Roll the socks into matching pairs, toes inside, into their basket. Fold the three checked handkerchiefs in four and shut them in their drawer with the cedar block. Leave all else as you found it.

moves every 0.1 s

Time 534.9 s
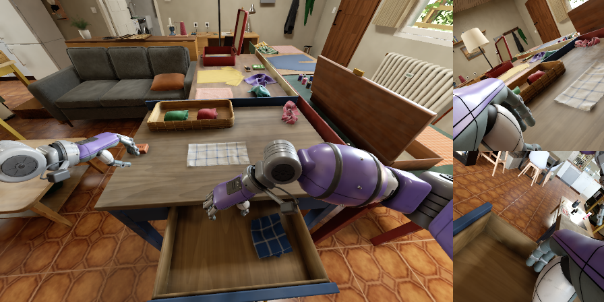C545 R502607293500600500400500491071t515504624i521590626m504589625r488590622e596564280 L423591331525593527468534411026t515474624i521433626m504432625r487432622e376535231 E495545

R493488529
R493491534
R493491535
R493492534
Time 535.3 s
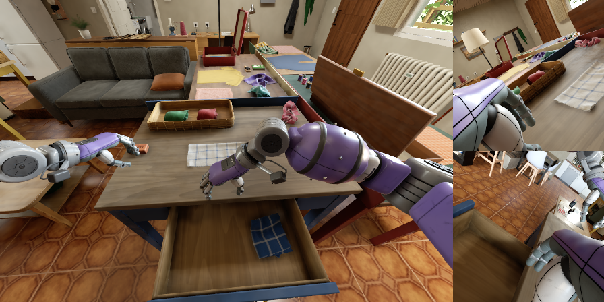C545 R498601307500600499400500491073t515502624i521591626m504590625r488591622e590562286 L423591331525593527468534411026t515474624i521433626m504432625r487432622e376535231 E495545

R494492533
R494491534
R493492535
R494497538
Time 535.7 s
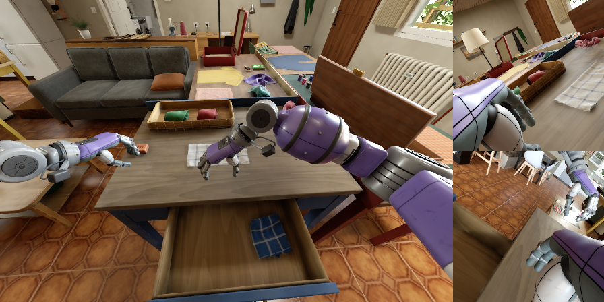C545 R496597322500600499400500491073t515502624i521591626m504590625r488591622e583560291 L423591331525593527468534411026t515474624i521433626m504432625r487432622e376535231 E495545

R495502541
R496504542501501500500e476493513
R495505543
R495504543501501500500
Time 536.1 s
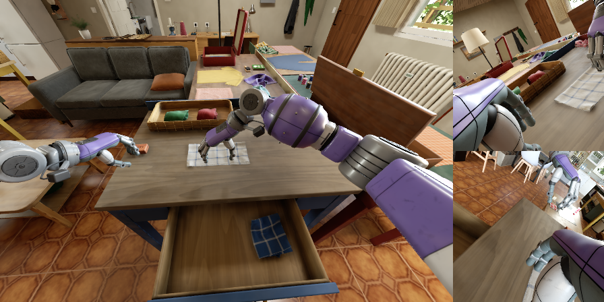C545 R493599340500600499400499492073t515502624i521591626m504590625r488591622e572558297 L423591331525593527468534411026t515474624i521433626m504432625r487432622e376535231 E495545

R495504542
R496504543
R496505540501501499500
R497503525
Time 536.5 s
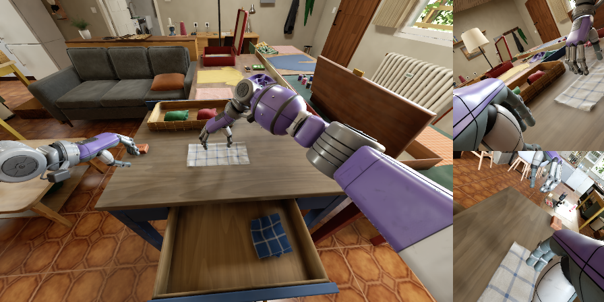C545 R492601358500600499400500493073t515502624i521591626m504590625r488591622e554553302 L423591331525593527468534411026t515474624i521433626m504432625r487432622e376535231 E495545

hold
hold
hold
hold
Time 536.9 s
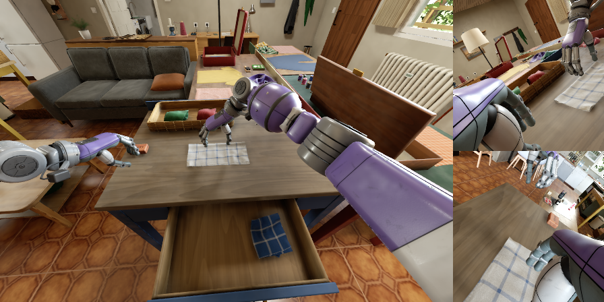C545 R491601360500600500400500493073t515502624i521591626m504590625r488591622e551552302 L423591331525593527468534411026t515474624i521433626m504432625r487432622e376535231 E495545

Rt500499500i500502500m500501500r500499500
Rt500494500i501507500m501505500r500484497
Rt500489500i502511500m501511501r501462482
Rt500487499i502510500m502514501r502453459
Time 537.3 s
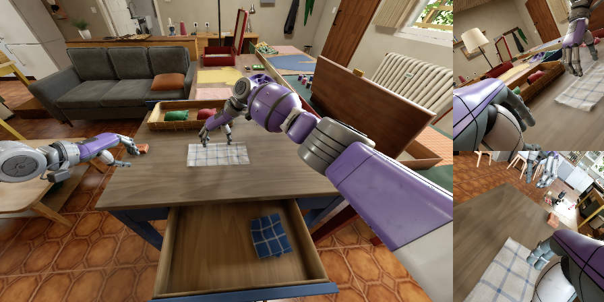C545 R491601360500600500400500493085t515497625i522598626m505595625r488573617e551552302 L423591331525593527468534411026t515474624i521433626m504432625r487432622e376535231 E495545

Ri502508499m502511500r502467449
Rm501506499
hold
hold
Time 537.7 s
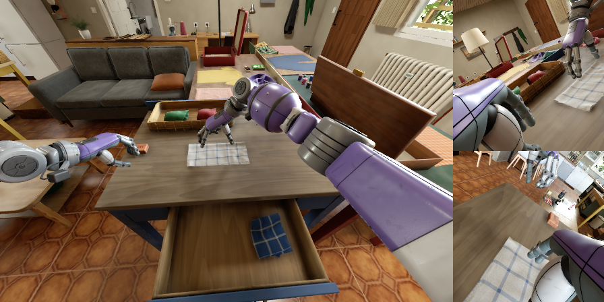C545 R491601360500600500400500493096t515488623i524605624m506606625r490541567e551552302 L424591331525593527468534411026t515474624i521433626m504432625r487432622e376535231 E495545

hold
R500503500t500507501i500494501m500497500
R500507500t500512501i500488501m500491500
R500509500t500513501i500486501m500488500
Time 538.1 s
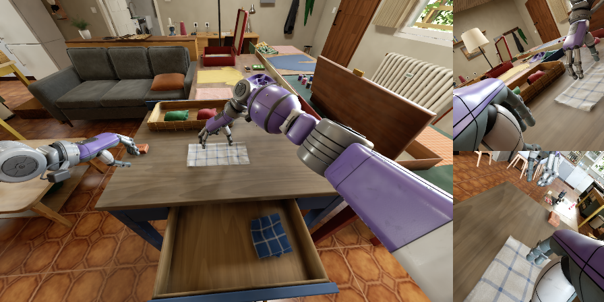C545 R491603360500600500400500493087t515497624i524596626m506601625r490540567e551553302 L423591331525593527468534411026t515474624i521433626m504432625r487432622e376535231 E495545

R500508500t500506500i500495500m500488500
R500508499t500504500i500496500m500495500
R500508499t500503500i500499500m500499500
R500508500t500509500i500496500m500498500r500500498
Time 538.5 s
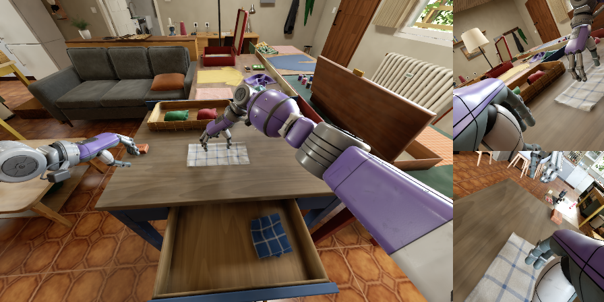C545 R491606360500600500400500493074t515503624i524591625m506593625r490540567e551554301 L423591331525593527468534411026t515474624i521433626m504432625r487432622e376535231 E495545

R500508500t500501500i500499500r500500499
R500508500
R500507500t500496500i500501500r500500501
R500505500
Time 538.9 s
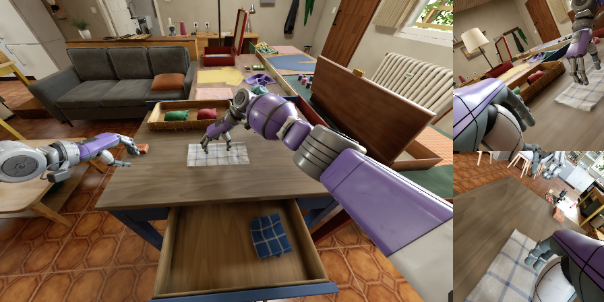C545 R491609360500600500400500493072t515504624i524590626m506591625r490540566e550555301 L423591331525593527468534411026t515474624i521433626m504432625r487432622e376535231 E495545

hold
R500500500
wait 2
R500503500
R500507500
